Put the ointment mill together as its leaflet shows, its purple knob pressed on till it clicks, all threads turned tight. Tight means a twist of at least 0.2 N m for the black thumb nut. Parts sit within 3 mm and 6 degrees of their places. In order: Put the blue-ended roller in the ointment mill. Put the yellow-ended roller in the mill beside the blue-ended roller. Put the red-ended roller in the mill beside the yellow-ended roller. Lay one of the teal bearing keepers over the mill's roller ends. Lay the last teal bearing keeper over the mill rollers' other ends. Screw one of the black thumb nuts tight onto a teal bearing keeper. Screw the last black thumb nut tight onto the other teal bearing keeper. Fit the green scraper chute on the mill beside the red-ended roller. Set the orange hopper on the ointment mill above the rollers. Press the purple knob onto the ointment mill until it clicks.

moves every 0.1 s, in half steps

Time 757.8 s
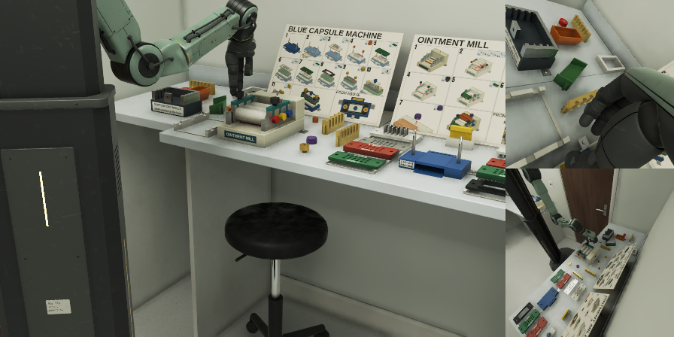C520 R489601695500600500499500600034t527531648i531584650m508584650r486549580e434567607

R526498504500484500500t491507498
R526498489506484500500t492501500
R518502477511484500500t495498500
R509502471515484501500t497494501
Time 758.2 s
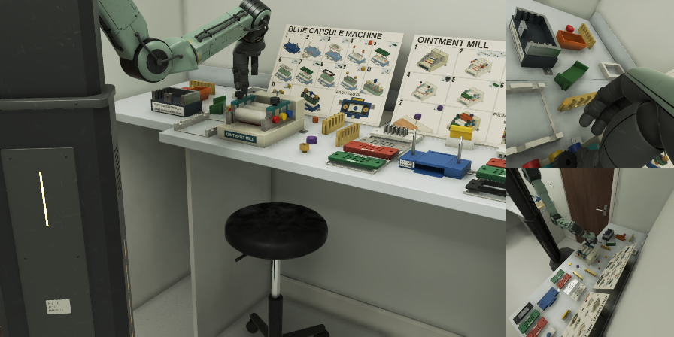C520 R494601693500600506488494599028t516537647i531584650m508584650r486549580e438564608

R499502470516486502500t499492501
R492500471516486504500t501490502
R484500475511486504500t503490502
R476500480507486503500t506492502
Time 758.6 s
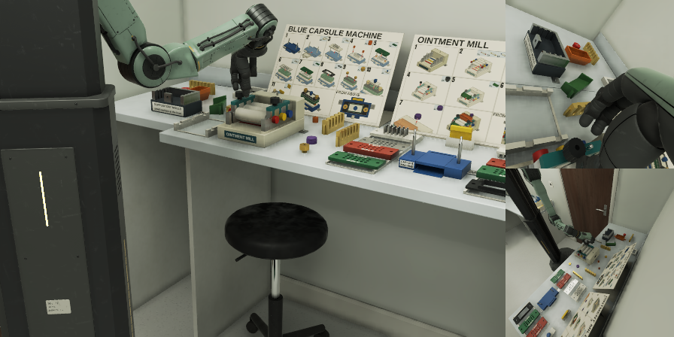C520 R493600688497599516478484596037t513528648i531584650m508584650r486549580e438566603

R471500491500484500500t508495502
R470502501494484500500t509499501
R473504513488486498500t507502500
R477504521487486495500t505505499
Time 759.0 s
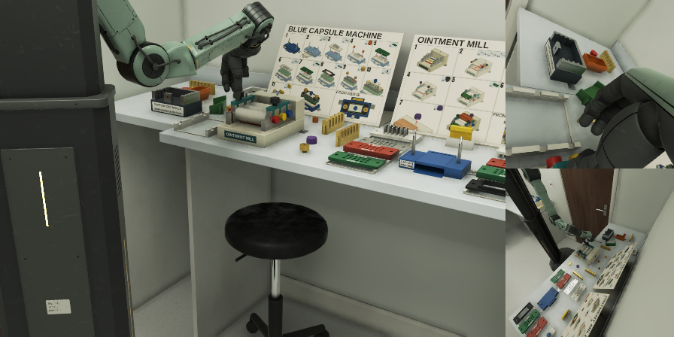C520 R487601689497599510467490594043t522522650i531584650m508584650r486549580e437566604

R484500526485484494500t502506499
R491498529485484494500t500508499
R502496529489486496500t497509499
R512496524494486498500t494509499
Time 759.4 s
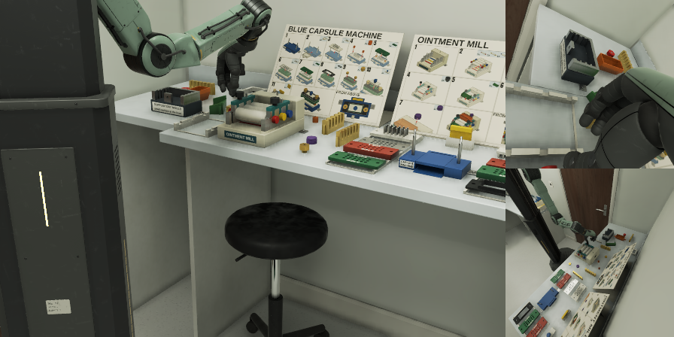C520 R485601693499600500456500590036t528529649i531584650m508584650r486549580e440562612

R523498513500484500500t491507499
R530500501506484502500t489502499
R527502487510486506500t491497500
R522502476514486508500t493493501
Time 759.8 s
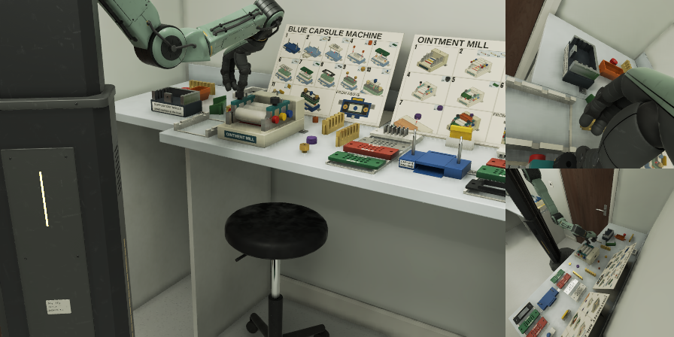C520 R490601694496600505447494584026t517539646i531584650m508584650r486549580e446558614

R514502469514484508500t497490502
R506500468512484509500t500488502
R496500471510486508500t503488502
R487500473506486507500t506491502
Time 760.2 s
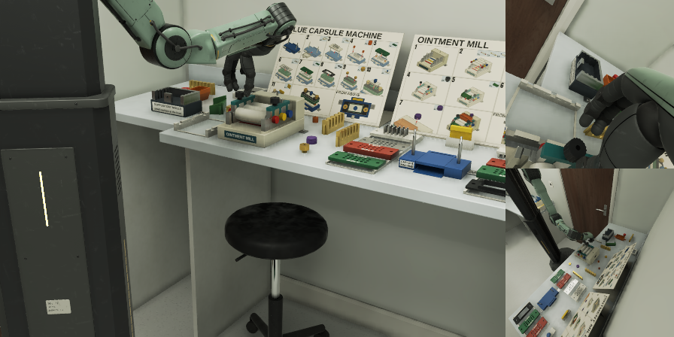C520 R491601688490599513438484577039t512526648i531584650m508584650r486549580e450557611

R477502481499484502500t507495501
R474502490495486496500t508500501
R473502503490486492500t505502500
R472502511489486489500t504505500
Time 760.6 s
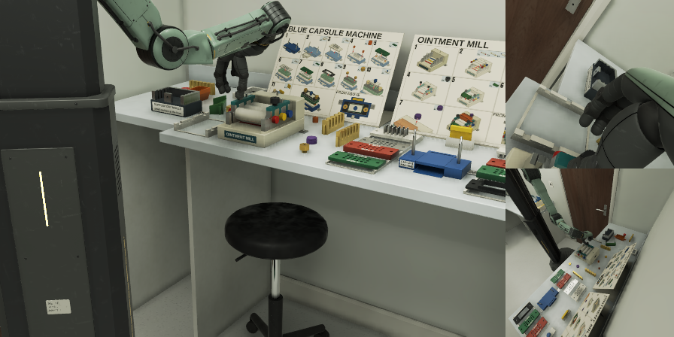C520 R486601686492599508430488571043t521522650i531584650m508584650r486549580e448558612

R478500519487486489500t501506499
R479496522489486489500t499508499
R479490520494490493500t497509499
R483486511t495509499
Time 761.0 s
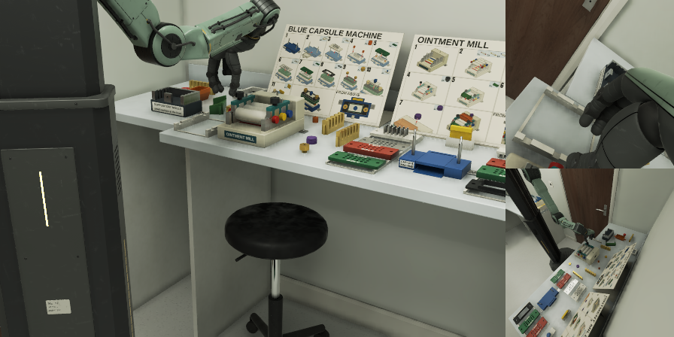C520 R481600689499600501423499564037t523528649i531584650m508584650r486549580e446557617

R507490477506494507500t494506499
R534498446513488516500t497501500
R549504463512488518500t499498500
R551508496508488514500t500497500
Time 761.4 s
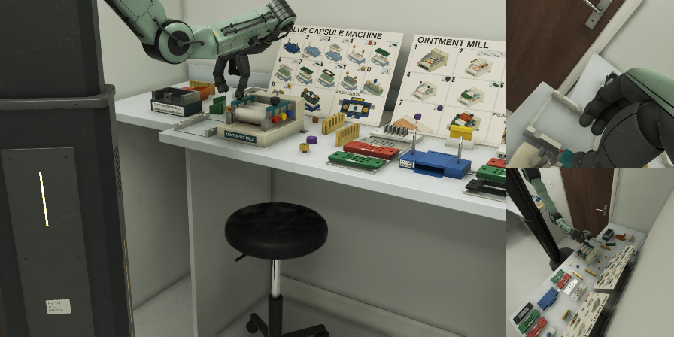C520 R487600683488599508419486557035t519530649i531584650m508584650r486549580e451555614

R544508513505490508500
R524504511
R506500502
hold
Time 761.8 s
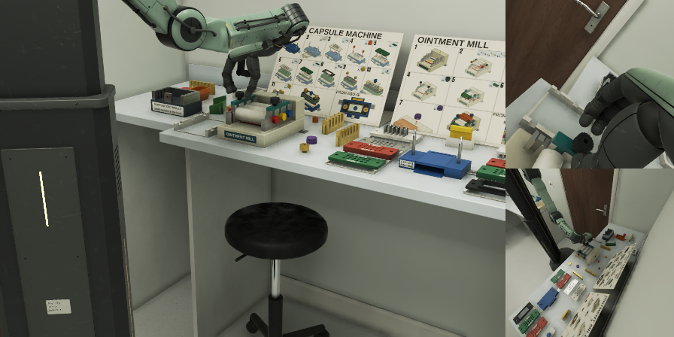C520 R492601685485599509418483555036t519529648i531584650m508584650r486549580e458548617

hold
hold
R501502503
R501502503
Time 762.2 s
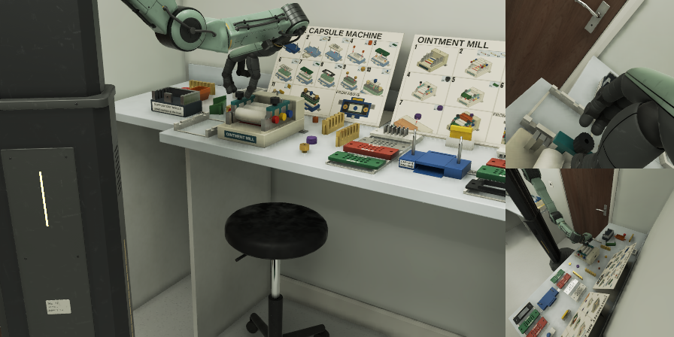C520 R492601685486599509418483555036t519529648i531584650m508584650r486549580e458548617

R499500502
hold
R500500500
hold
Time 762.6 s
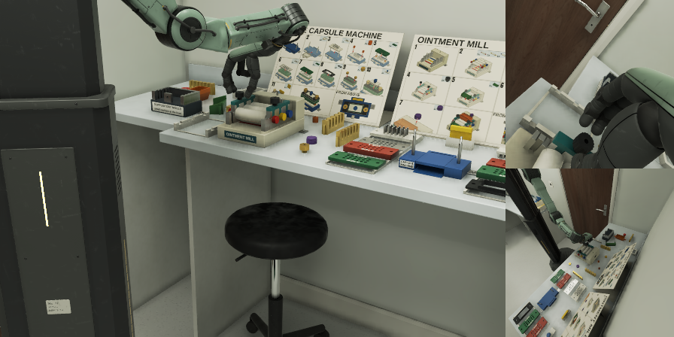C520 R492601685486599509418483555036t519529648i531584650m508584650r486549580e458548617

Ri500498499m500499499
Rt500503500i500494499m500495499
R498498499501498498500t500505500i500494500m500495500
R496500499496498494500m500496500
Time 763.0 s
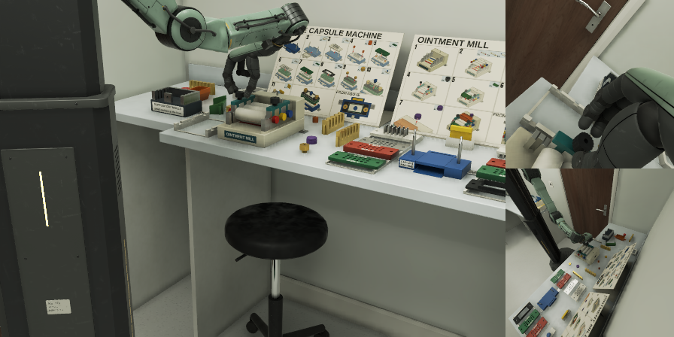C520 R492601685487599509417484554028t519532648i531578650m508579650r486549580e458548617

R498504499492500488500t500504500i500496500m500496500
R497504501491500484500t500503500i500494500m500495500
R497506503489500483500t500504500
R497504501490520487500t500504500i500495500m500495500
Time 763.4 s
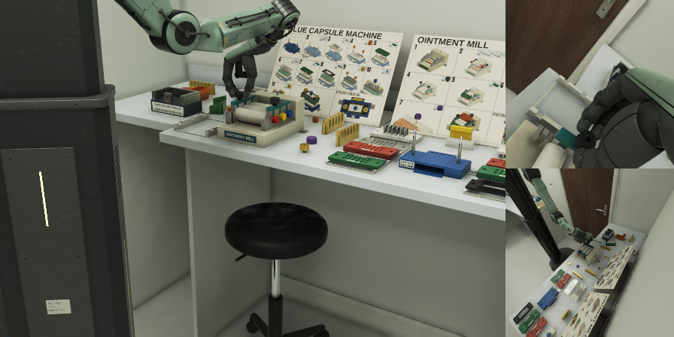C520 R492602685498600501417498556020t519536649i531574650m508575650r486549580e455550618

R498504499494552493500t500499500i499498500m500499500
R499502497499576497500t501511497i498493498m499494498r500500498
R501502498500586500500t503523492i498488495m499489494r500500496
R501502498502588501500t504529489i497485494m499485493
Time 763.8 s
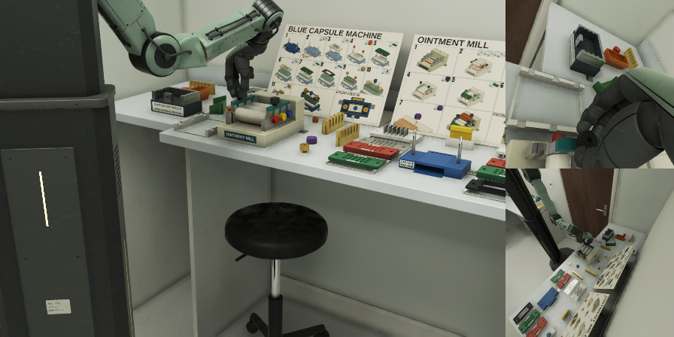C520 R492602684500600499460500592015t519539648i531571650m508574649r486549577e444561609

R501500498503584499500r500500497
R500500500501580498500t504528490i497485495m499485494r500500497
R500500500500576500500i498484494r500500497
R501500498500574500500r500501497
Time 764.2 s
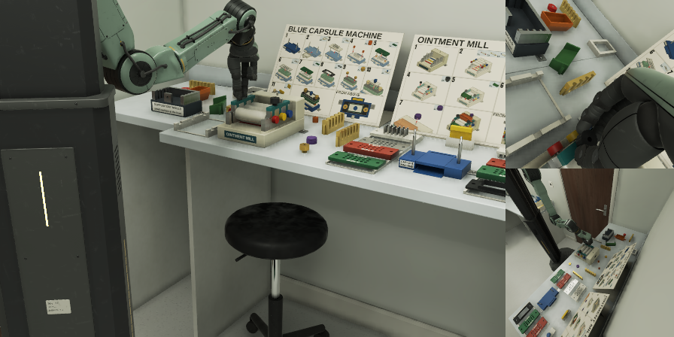C520 R491602684499600500519500598014t519540648i532571650m508574649r486549573e430570601

R500500500501570498500r500501497
R500500500501568498500
R500500500500568500500r500501497
R500500500500568500500
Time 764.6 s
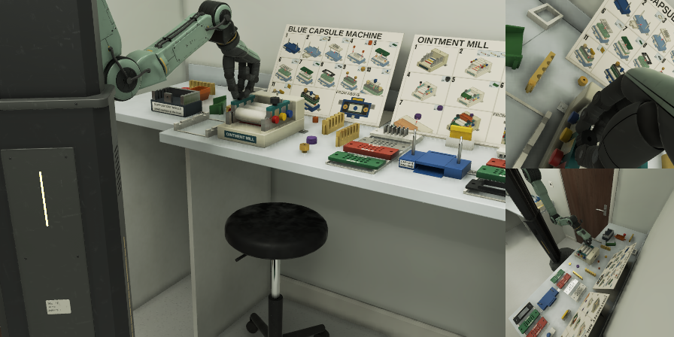C520 R491602685499600501566500575013t519540648i532571650m507573649r486550569e421573598

R500500500498568499500
R500500500498568499500i496485494r500501498
R500500500498568499500
R500500500500570500500
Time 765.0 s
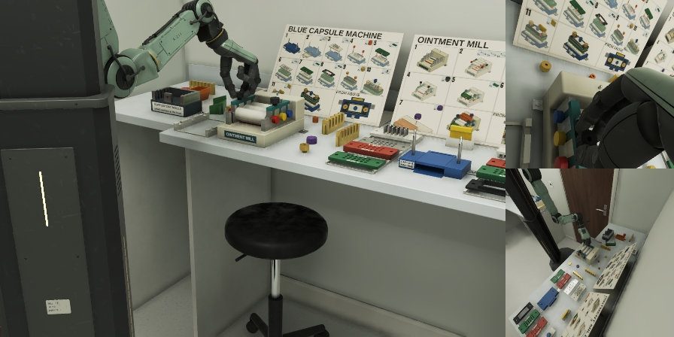C520 R491603685500600500595500532013t518540648i532571650m507573649r486552567e418573602

R501500498500572500500
R501500498498574499500
R501500498497576501500
R501498498499578502500
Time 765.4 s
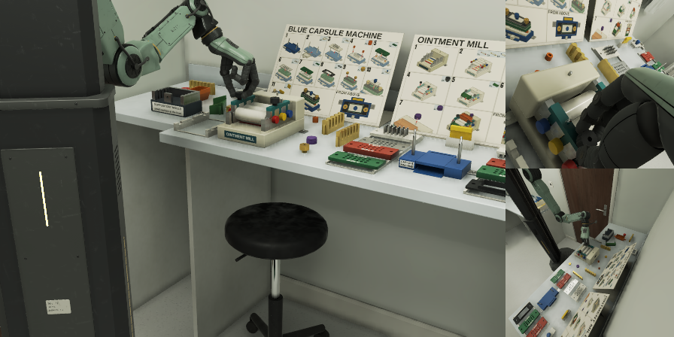C520 R491603685500600501597500476013t517540648i532570649m507573649r486552567e420568613

R501498498500560500500
R499498497498530499500
Rt509527489
hold
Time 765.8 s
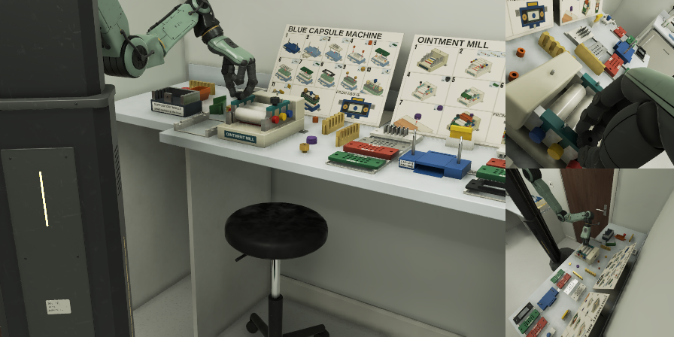C520 R491603685501600500590500457013t515540647i532569649m508574650r486552567e423565620

hold
Rt505514496i498493498m500492497
R500498496499498502500t499500500i500499500m500499500
Ri500501500m500501500
R500500496502498501500t500499500
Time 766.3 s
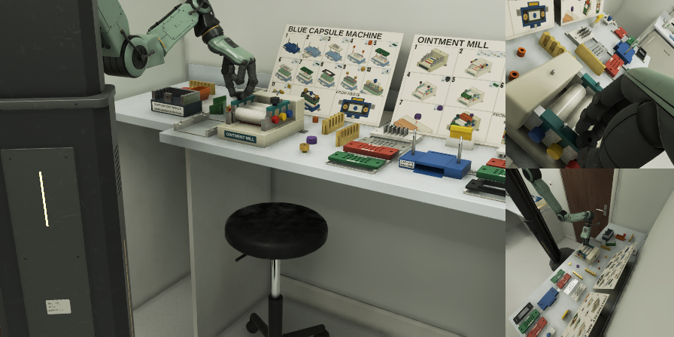C520 R491602685500600500591500458016t514538648i533571650m508575650r486552567e423564620

Ri499501500m500501500
R499500497500492500500m500501500
R499500497499468502500t500496500i500505500m500504500r500500501
R499500497499442502500t503494500i499508499r500498506
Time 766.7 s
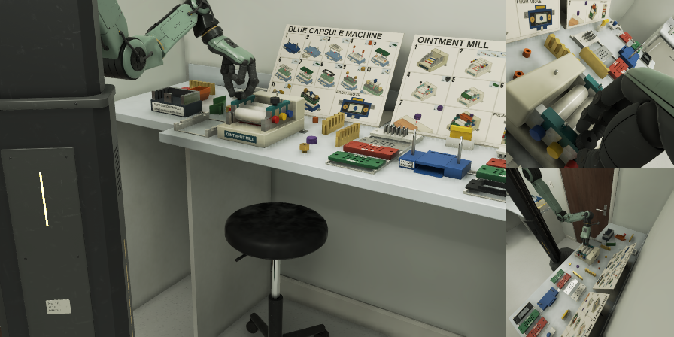C520 R491602685500600500594500467020t515536648i532573650m508577650r486552567e422566618

R500500496502426501500t504495501i499509500r500497508
R499500497502422501500t503499501i499504500r500497508
R498500499502424501500r500499506
R499500502503428499500t501501500i500499500r500500504
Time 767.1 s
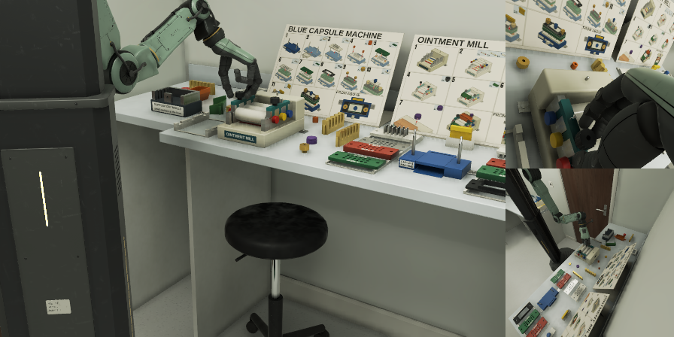C520 R491602684499600499598501522029t518532649i531581650m508579650r486548577e419571605

R502500501503430499500
R501498498502430501500
R500498500502430501500r500500501
R500498500503432499500
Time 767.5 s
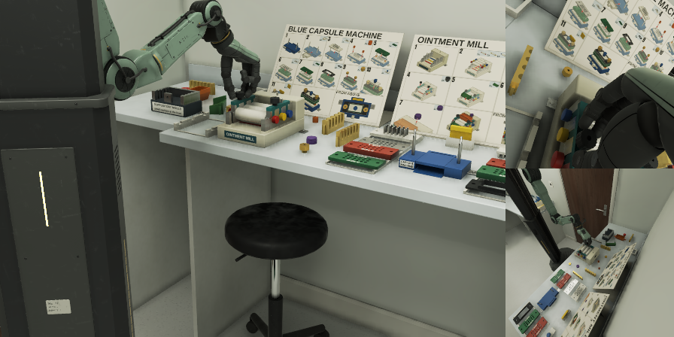C520 R491602684500600499573501568028t519533649i531580650m508580650r486548579e420573599

R502500501502432501500
R503500499502432501500
R503498499502432501500
R500498500502430501500
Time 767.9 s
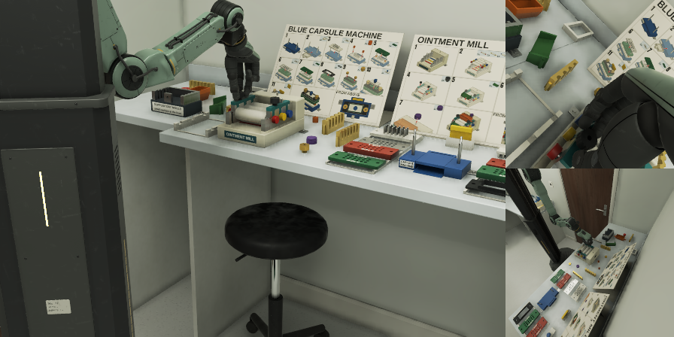C520 R491603684500600500530500595028t519533649i531580650m508579650r486548580e426571599

R502498501502426501500
R502500501501436503500m501501500
R502498501499466502500
hold
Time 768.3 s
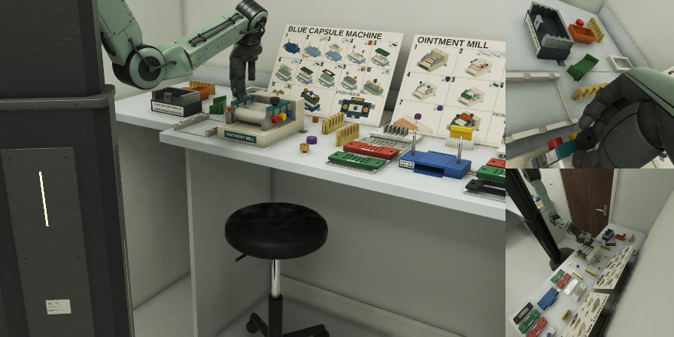C520 R492603684500600500488500599028t519533649i531580650m508580650r486548580e435567603

hold
hold
hold
Rt500501500m500499500
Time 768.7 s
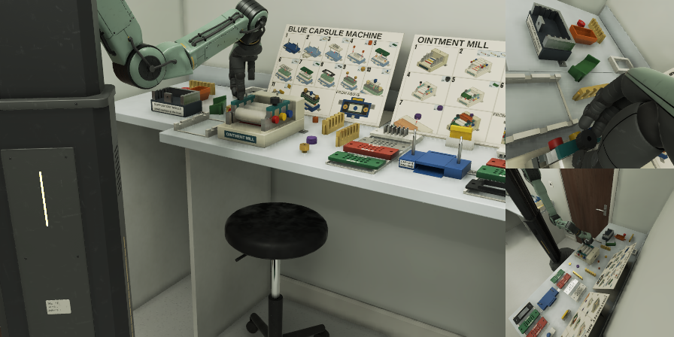C520 R492602684500600500488500599028t519533649i531580650m509580650r486548580e435567604

Rt500504500i500497500m500495500
R498500499500502500500i500496500
R498500499500508500500t500504500i500496500m500495500
R498500499500532500500t500504500i500496500m499499500
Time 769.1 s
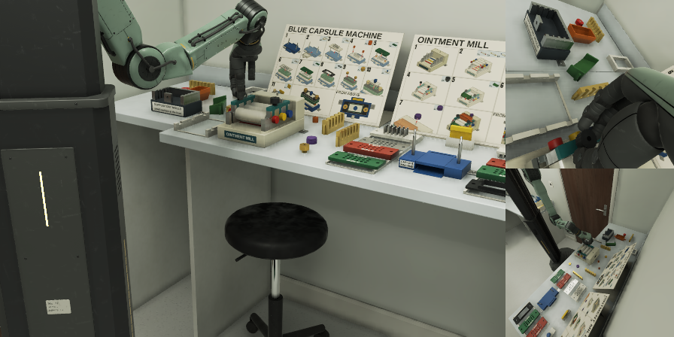C520 R492602684500600500491500600021t519536649i531576650m509576650r486548580e435567603

R498500499500560500500t500499500i500496500
R498500499500570500500t501500500i500501500m500498499
R498500499501568498500t502513496i499495498m500491496r500500498
R500500500501568498500t503527491i498488496m499485494r500500496
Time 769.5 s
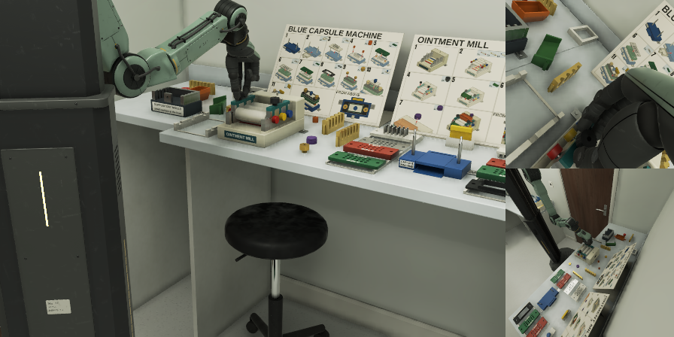C520 R491602684499600500538500593018t519538648i531575650m508575650r486548579e425572599

R500500500500568500500t504535485i497483494m499481492
R502500501500568500500t506534485r500500496
R503498499499550497500t509534485m499481491r500500497
R503498499499524497500t511534486m498480491r500500497
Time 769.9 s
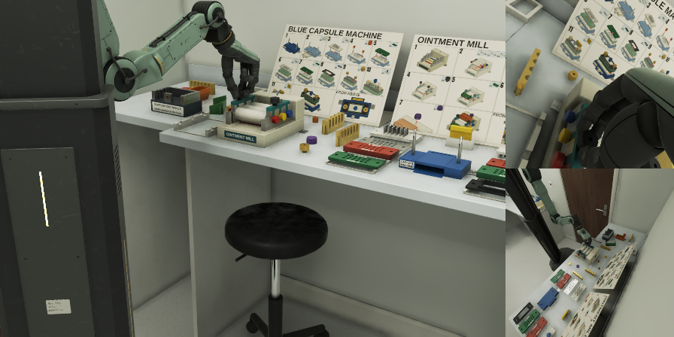C520 R491602685500600501575500566014t514540647i532572649m509575650r486548574e419573599

Rt512534486r500501497
hold
Rt513534485r500501497
R503500497500518500500
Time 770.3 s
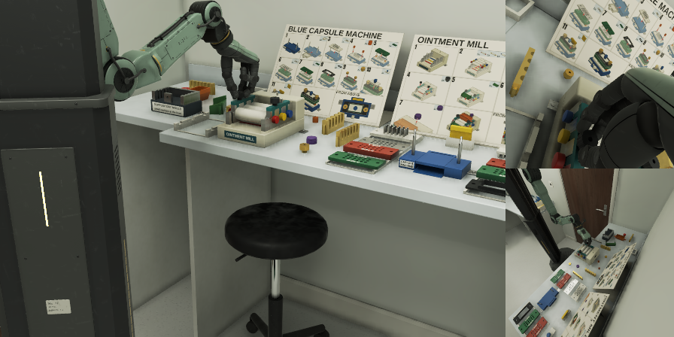C520 R491602685500600500577500564014t514540648i531572649m508575650r486549571e419573599

R503500499499546502500t513535485r500501497
R503500499499564502500
R503500499498570499500
R503498497498554499500t515535485i496485494r500501499
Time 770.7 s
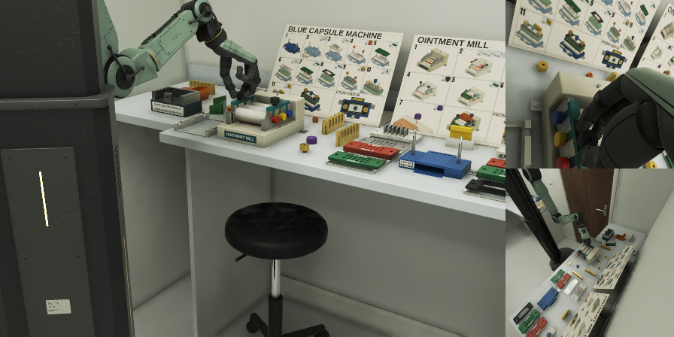C520 R491602685500600501596500528014t513540647i531572649m508576650r486550568e418572604

R503498497498526499500
hold
R503498497499502502500
Rt517535484m499480490
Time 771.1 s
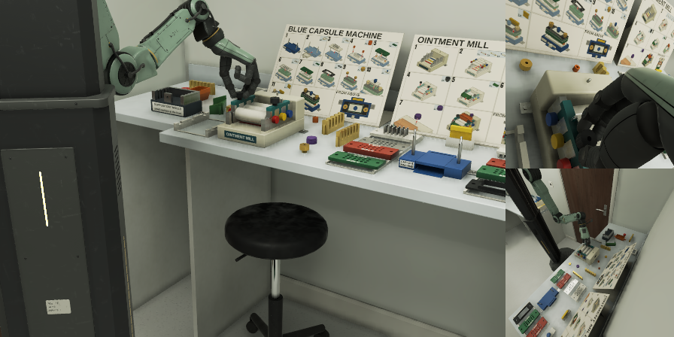C520 R491602685500600500598499518014t514540648i531572649m508574650r486551567e418572606

Rt516534486m499482491
Rt508517495i498493497m500491496
Rt499500500i500500501m500501500
Ri500501500
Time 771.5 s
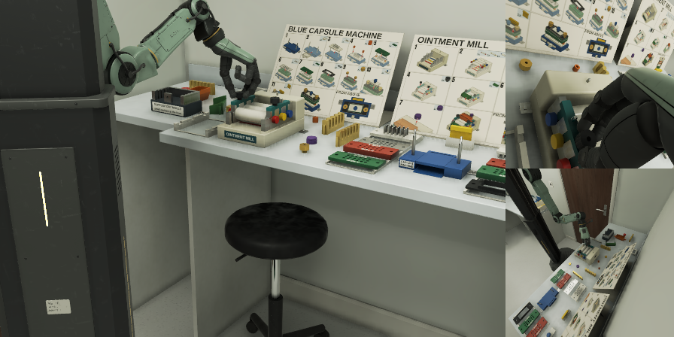C520 R491602685500600500598500518017t513538648i531573650m507574650r486551567e418571606

R501498498500498500500t501500500m500501500
R500498500t501500499i500501499m500501500
R500496500t501500499m500502500
R499482502t501495499i500505500m500505500r500499501
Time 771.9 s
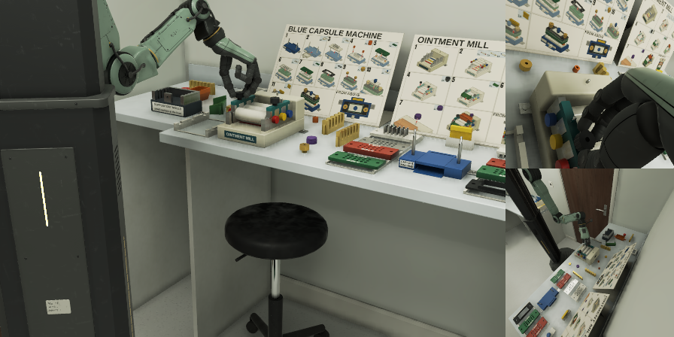C520 R491601685500600500598500518020t514536647i531575649m507576650r486551567e418572605

R497462501499502502500t504491500i499511500m500508500r500498506
R482458525501496496500t505488501i499513501m501510500r500499507
R457468561506486490500t504489501i500512501m501511500r500500508
R439482586513472484500t502490501i500510501m500511500r500499506
